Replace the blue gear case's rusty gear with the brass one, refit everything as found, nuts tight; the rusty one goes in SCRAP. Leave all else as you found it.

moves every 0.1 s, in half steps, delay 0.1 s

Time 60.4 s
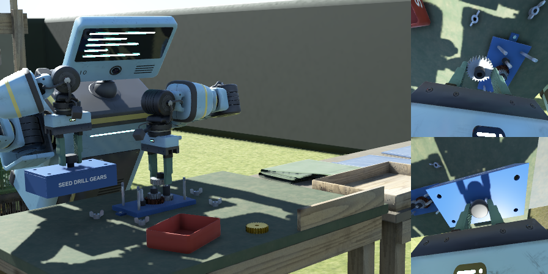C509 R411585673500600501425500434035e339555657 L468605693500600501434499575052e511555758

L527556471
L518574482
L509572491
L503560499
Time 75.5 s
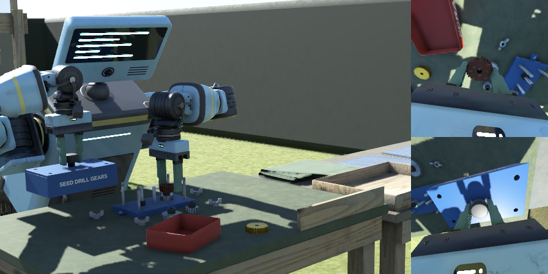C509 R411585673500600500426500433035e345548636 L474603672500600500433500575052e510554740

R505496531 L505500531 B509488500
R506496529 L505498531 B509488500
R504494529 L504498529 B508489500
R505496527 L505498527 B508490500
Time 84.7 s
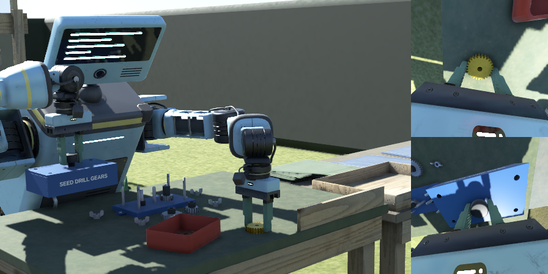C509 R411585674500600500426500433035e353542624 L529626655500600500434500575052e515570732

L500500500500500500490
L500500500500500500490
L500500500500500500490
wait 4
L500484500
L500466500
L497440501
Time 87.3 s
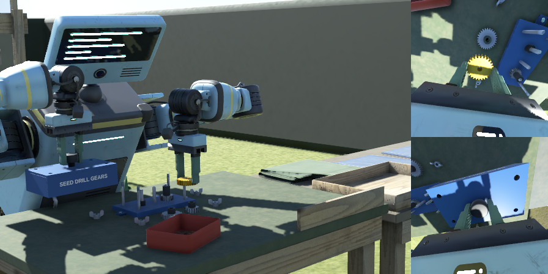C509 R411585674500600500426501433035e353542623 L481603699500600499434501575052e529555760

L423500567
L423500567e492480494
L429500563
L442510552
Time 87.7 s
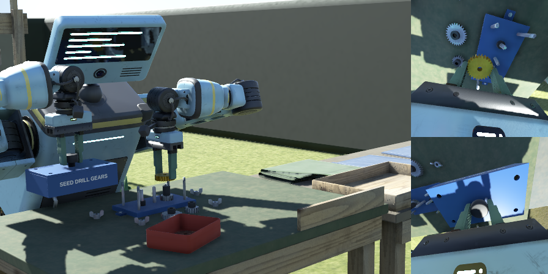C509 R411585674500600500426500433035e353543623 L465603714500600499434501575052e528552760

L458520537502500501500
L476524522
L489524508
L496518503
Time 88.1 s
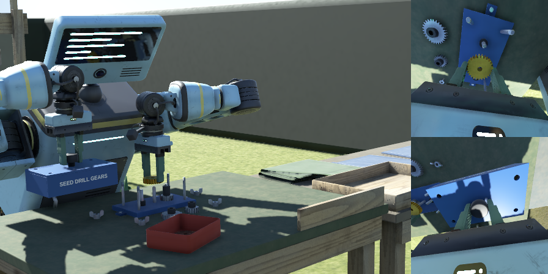C509 R411585674500600500426500433035e353543623 L459608719500600500434500575052e527553757

L499508502
L500502500
hold
hold
hold
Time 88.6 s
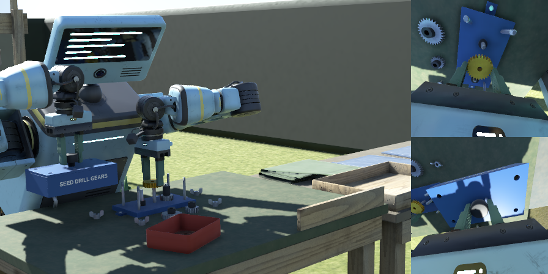C509 R411585674500600500426500433035e353543623 L459610719500600500434500575052e527554756

L498498499
R499496497 L499498497 B499501500
R499496493 L499498493 B498503500
R498496490 L498498490 B497504500
R496496489 L497498488 B496505500
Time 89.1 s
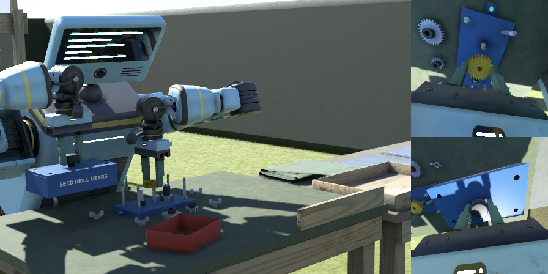C509 R411585673500600500426501433035e353543624 L459610719500600500434500575052e527554756

R496496485 L496498485 B495506500
R495494482 L495498482 B494508500
R496494480 L496498480 B493509500
R497496479 L497498479 B492510500
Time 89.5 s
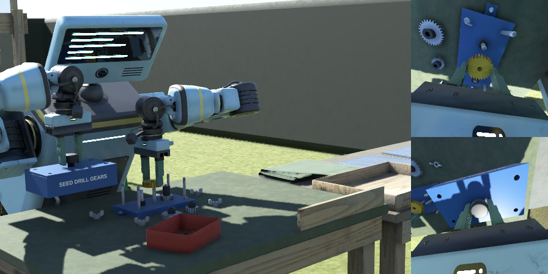C509 R411585673500600501426500433035e350545627 L459610719500600500434500575052e527554757

R495496473 L496498476 B492510500
R493496472 L495500473 B492511500
R493496472 L494500471e487492480 B491512500
R496496471 L494498471 B490512500
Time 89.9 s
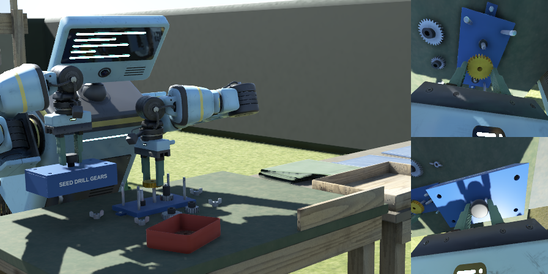C509 R411585673500600501426501433035e347548634 L459610719500600501434499575052e525554759

R494494471 L494496471 B490512500
R492496470 L493498468 B490513500
R493496468 L493498468 B490513500
R495496469 L495498469 B490513500
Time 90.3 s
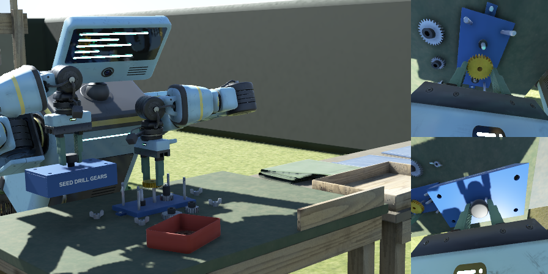C509 R411585673500600501426500433035e344551641 L459610719500600500434500575052e524554762

R494496471 L494498471 B491512500
R494496471e479502503 L494498471 B491512500
R494496471 L494500471 B491512500
R495496473 L495498473498500499500 B491511500
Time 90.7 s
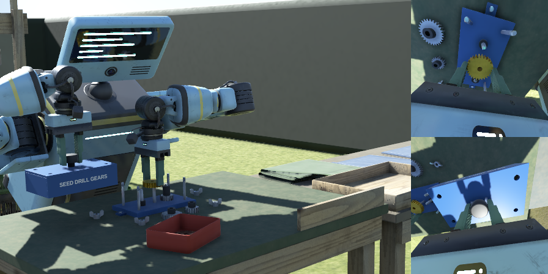C509 R411585673500600501426500433035e341552648 L459610719500600500434500575052e522554764

R493496477 L496498476 B492510500
R493494477 L495498478 B493509500
R497496479 L497498479 B493509500
R498496481 L497498483 B494508500
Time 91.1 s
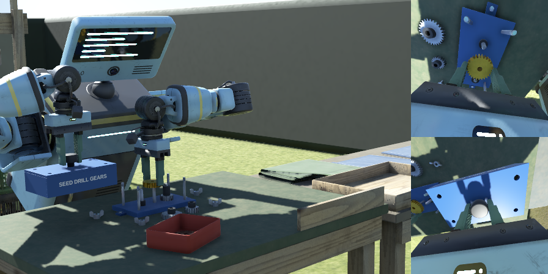C509 R411585673500600501426500433035e340554653 L459610719500600500434500575052e521555766

R497496488 L498498486 B495506500
R496496489 L497498488 B496505500
R496496489 L496498489 B497504500
L498498495
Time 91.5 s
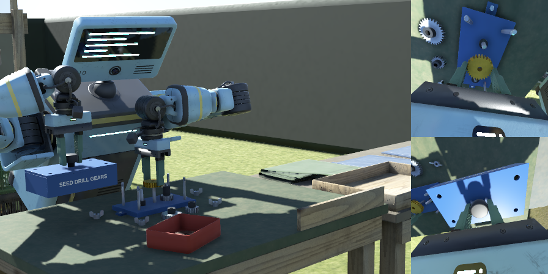C509 R411585674500600501426500433035e340555656 L459610719500600500434500575052e520555767

R501496498
hold
hold
hold
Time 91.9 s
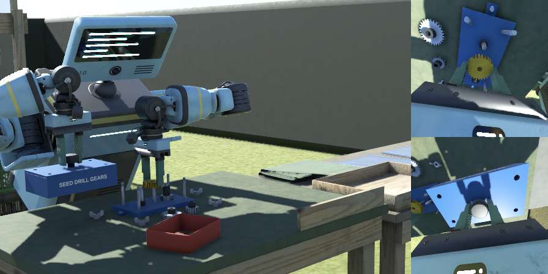C509 R411585673500600501426500433035e340555656 L459610719500600500434500575052e520555767

L499500502
L500504500
L500510500
L499512502
L499516502
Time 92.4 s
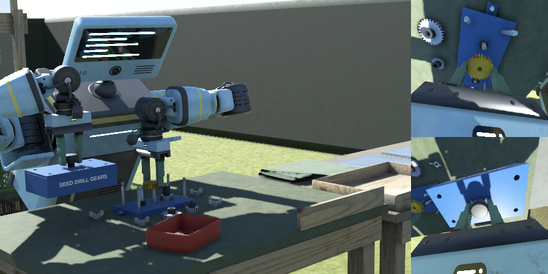C509 R411585674500600500426500433035e340555656 L459610719500600499434501575052e520555767

L501520503
L501518503
hold
hold
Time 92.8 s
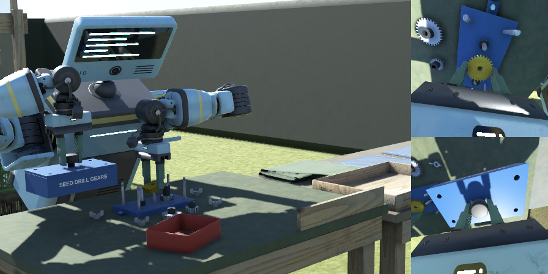C509 R411585674500600500426500433035e340555656 L459612719500600499434501575051e520556767

L500500500
L499494502
L501494503
L503494504
L503500504
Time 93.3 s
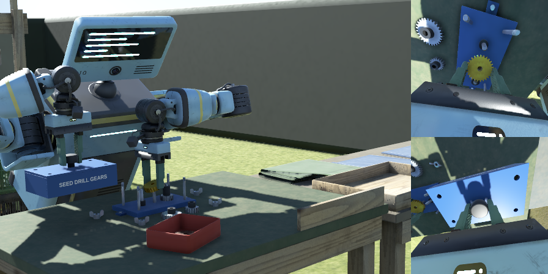C509 R411585673500600501426500433035e339555656 L459612719500600499434500575051e521556767

L503506504
L503510504
L503510504
L503512504
hold
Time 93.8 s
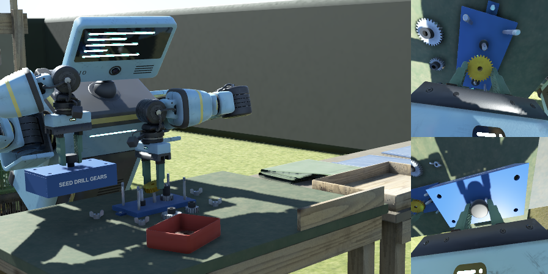C509 R411585674500600500426500433035e340555656 L459612719500600499434501575051e521557767

hold
L503502504
L503496504
L500494500
L496494498
L495498497
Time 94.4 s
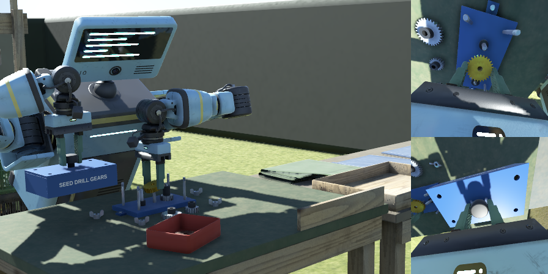C509 R411585674500600500426500433035e340555656 L459612719500600499434500575051e521557767

L495502497
L496508498
L496512498
hold
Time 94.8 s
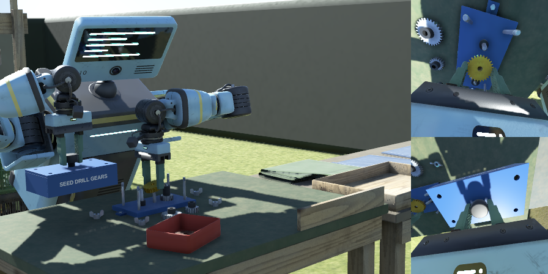C509 R411585674500600500426500433035e340555656 L459612719500600499434501575051e520557767

hold
L495504497
L496496498
L499494497
L502494496
L502498496
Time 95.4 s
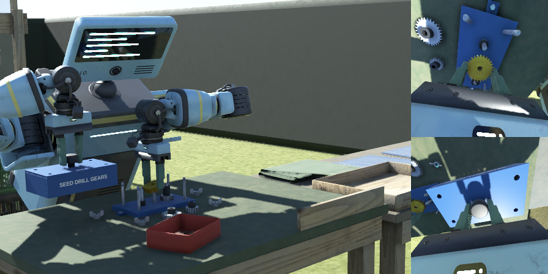C509 R411585673500600500426500433035e339555656 L459612719500600500434500575051e520557767

L502502496
L502508496
L502512496
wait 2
L502504496e501492503
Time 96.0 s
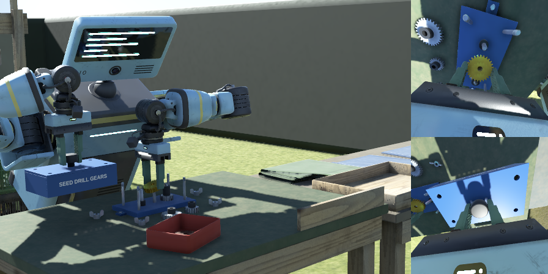C509 R411585674500600500426500433035e340555656 L459612719500600500434500575051e521557767

L501496498e497488501
L499494502
L496494503
L496500505
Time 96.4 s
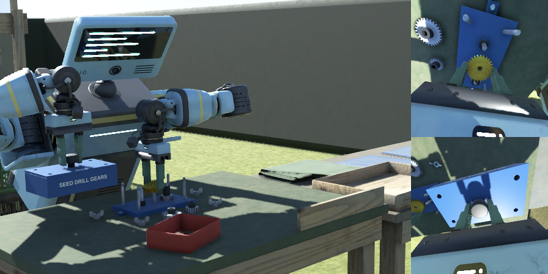C509 R411585673500600501426500433035e339555656 L459612719500600500434500575051e520556767

L496508503
L496510503
L496512505
hold
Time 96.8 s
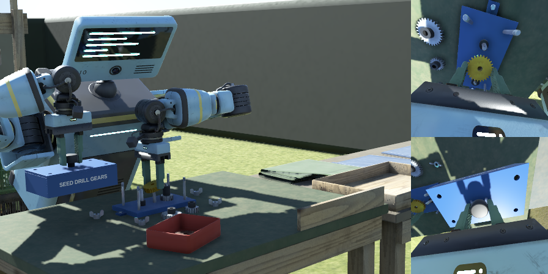C509 R411585674500600500426500433035e339555656 L459612719501600499434501575051e520556767

hold
L496504505
L496496503
L501494503
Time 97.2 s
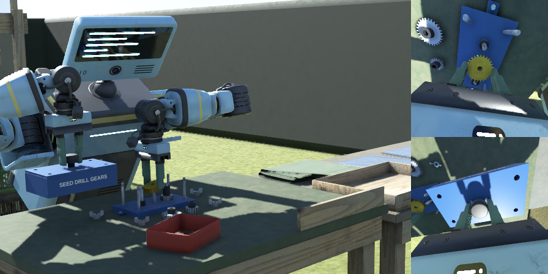C509 R411585673500600501426500433035e339555656 L459612719501600499433501575051e520556767

L506494501
L507502499
L506508501
L506510501
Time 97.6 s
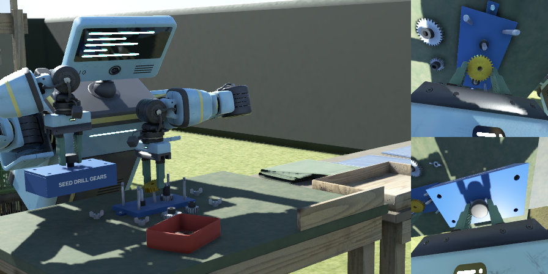C509 R411585674500600500426500433035e339555656 L459612719499600500434500575051e521557767

L506512501
L506514501
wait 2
L506504501
L506496501
L499494502
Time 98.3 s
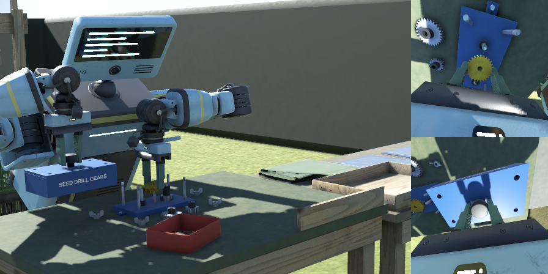C509 R411585673500600501426500433035e339555656 L459612719499600499434500575051e521557767

L493496501
L490500502
L493506501
L493510501
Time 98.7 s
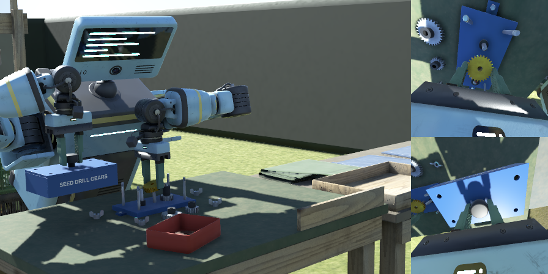C509 R412585674500600500426500433035e340555656 L459612719501600499433501575051e520556766

L493514501
hold
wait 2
L491504500
L491496500
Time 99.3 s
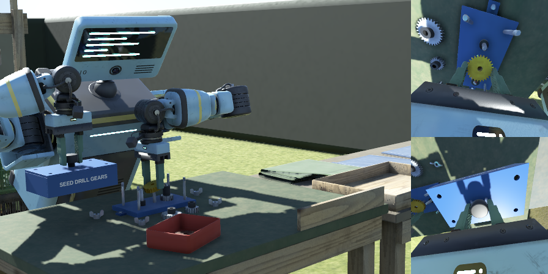C509 R411585674500600500426500433035e339555656 L459612719501600499433502575051e520557766

L495494497
L499496493
L499500493
L499506493
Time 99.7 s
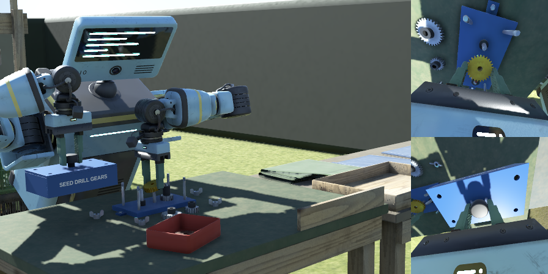C509 R411585674500600500426500433035e339555656 L459612719501600501434500575051e520557766

L499512493
L499516493
hold
hold
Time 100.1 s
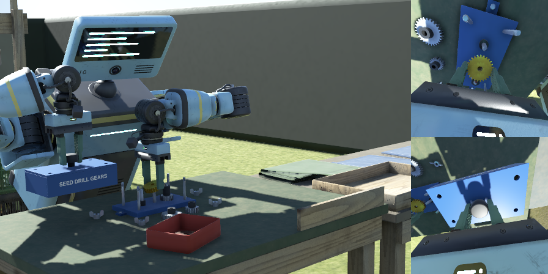C509 R411585674500600500426500433035e339555656 L459612719501600501434500575051e520557766

L499504493
L498496495e499492502
L499494502e502492505
L499496506e504496506
L500502509e503502504
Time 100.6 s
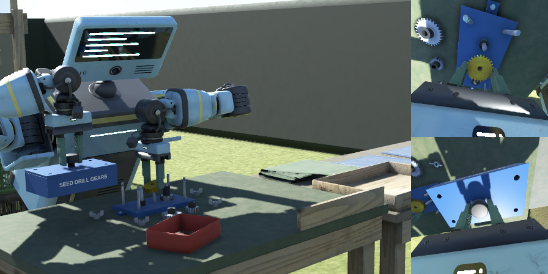C509 R411585673500600500426500433035e339555656 L459612719500600500434500575051e520556767

L501508507e500504500
L499512506e502502501
L498512508e499506497
L498514508e503510499
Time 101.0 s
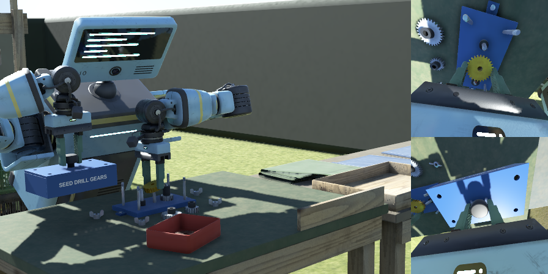C509 R411585673500600501426500433035e339555656 L459612719500600498434502575051e521556767

Le501508498
hold
hold
L500504509
L500496509
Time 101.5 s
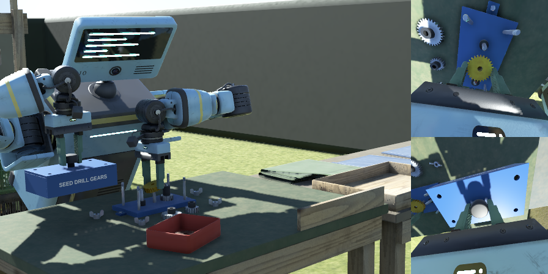C509 R411585673500600501426500433035e340555656 L459612719500600498434502575051e521556767

L503494508
L505496507
L505502507
L505506507
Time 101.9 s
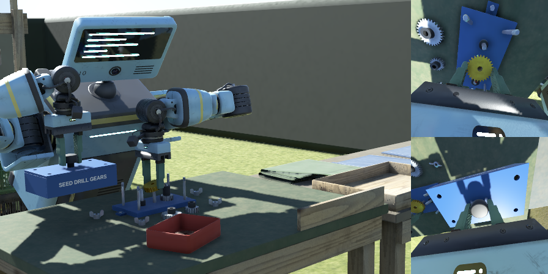C509 R411585673500600501426500433035e339555656 L459612719499600498434501575051e521557768

L505512507
L505514507
hold
hold
L507504508
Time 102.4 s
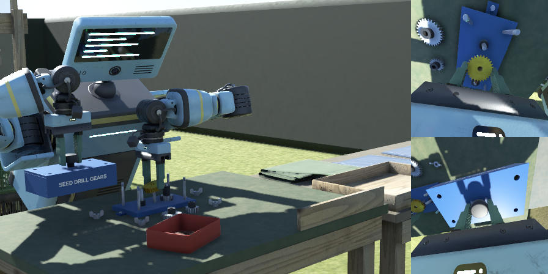C509 R411585673500600500426500433035e340555656 L459612719499600498434501575051e521557768

L505496507
L499494502
L494496495
L492498494
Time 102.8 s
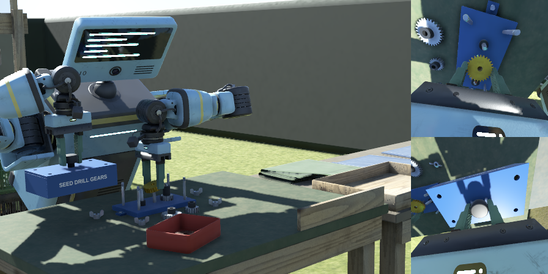C509 R412585674500600500426500433035e340555656 L459612719500600500434500575051e521557767

L492504494
L492508494
L492512494
L492514494
hold
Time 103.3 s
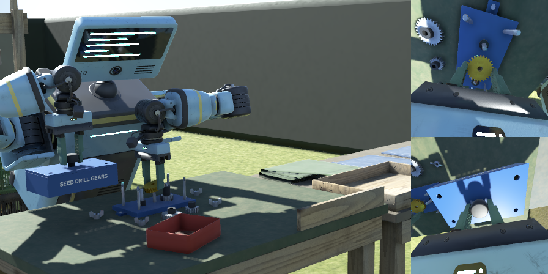C509 R411585674500600500426500433035e340555656 L459612719501600500434501575051e520557766

hold
L492504494
L492496494
L499496493
L503496493
L505500494
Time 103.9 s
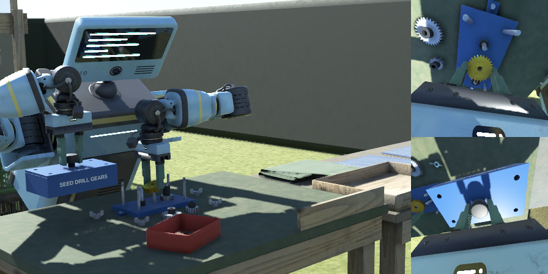C509 R411585674500600500426500433035e339555656 L459612719500600501434500575051e520557766

L505504494
L503510493e500500500
L503514493
hold
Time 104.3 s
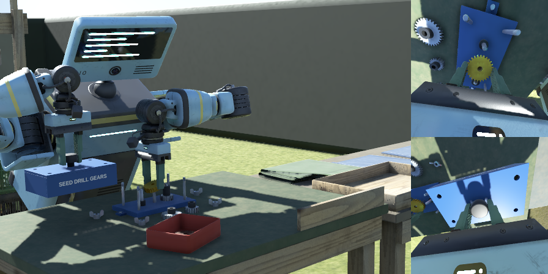C509 R411585674500600500426500433035e340555656 L459612719500600500434499575051e520557767

L505514494
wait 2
L505506494
L504498495
L497496501
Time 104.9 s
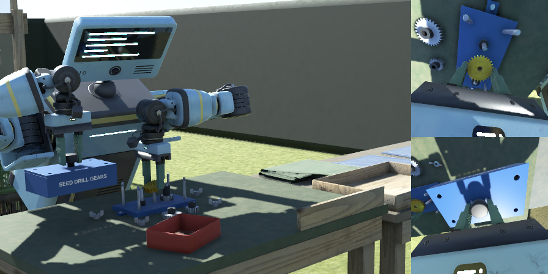C509 R411585674500600500426500433035e340555656 L459612719500600500434499575051e521557767

L492496507
L492502507
L492506507
L492510507
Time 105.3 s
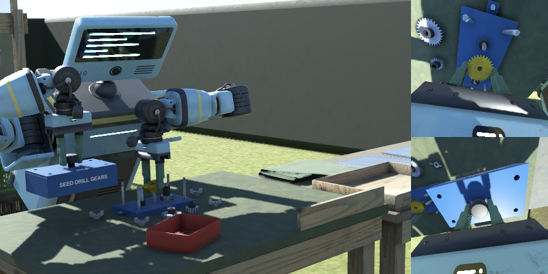C509 R412585673500600501426500433035e340555656 L459612719501600499433502575051e520556767

L492514507
hold
hold
L495508506
L496502505
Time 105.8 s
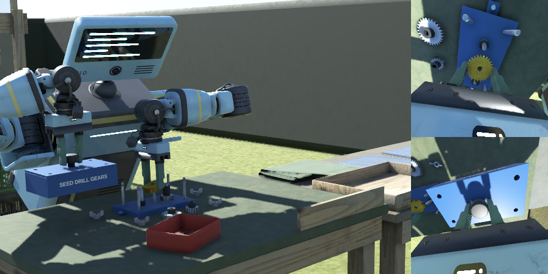C509 R411585673500600500426500433035e340555656 L459612719502600498433503575051e520556767

L497496501
L497490501
L500490500
hold
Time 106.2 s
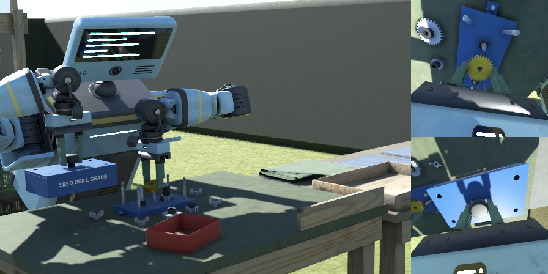C509 R411585673500600500426500433035e339555656 L458611719500600500434501575051e520556767

hold
hold
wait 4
L498496499
L498494499499500502500
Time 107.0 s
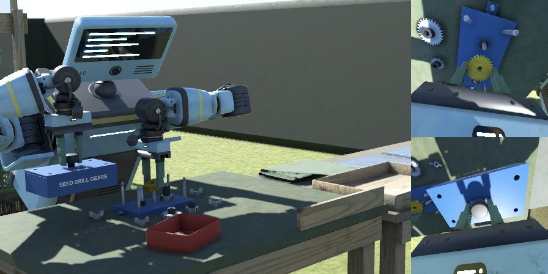C509 R411585673500600500426500433035e340555656 L459611719500600500434500575051e520556767

L500492500494500508500
L502494501487500514500e524504529
L501496503481500520500
L499498502481500522500
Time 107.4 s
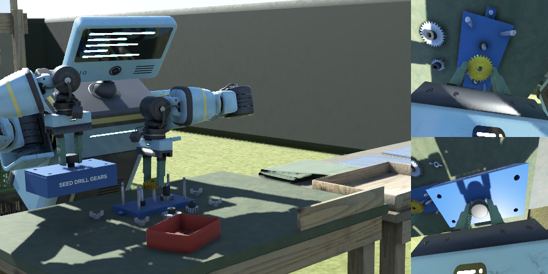C509 R411585673500600501426500433035e339555656 L459610719493599493434501575051e523557770

L500500500481500522500
L500498500484500519500
L499498502490500511500
hold
